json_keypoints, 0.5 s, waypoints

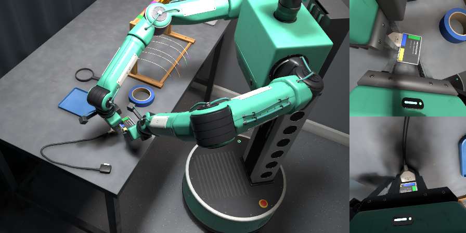R 655 51 21, -22 -13 -97, 48 -88 1, 39. L 591 78 20, 29 -53 -80, -88 -48 0, 56. Camera 683 940 1115, -19 -63 -75, -98 19 8
{"right": {"points": [682.3, 66.6, 137.4, 641.3, 76.9, 21.3, 669.4, 25.2, 21.7]}, "left": {"points": [556.0, 141.3, 115.7, 557.8, 60.0, 19.7, 623.9, 96.5, 19.8]}}

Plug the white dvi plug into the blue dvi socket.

{"right": {"points": [686.5, 68.5, 136.9, 646.0, 74.2, 21.5, 669.4, 31.2, 21.5]}, "left": {"points": [555.6, 140.2, 116.1, 561.6, 61.5, 20.0, 618.9, 92.9, 20.1]}}
